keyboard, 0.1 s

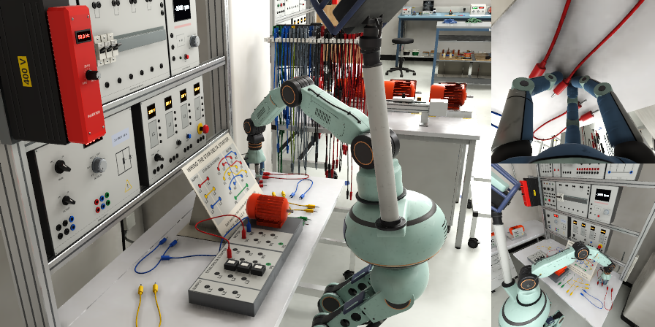R 19 866 2048, 0 100 1, -15 -1 99, 11, tips 0 -27 146, 6 2 147, -6 3 147. Base. Camera 881, -1 36 93, 100 3 0

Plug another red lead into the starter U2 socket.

> r1 x11 thumb 0 2 0
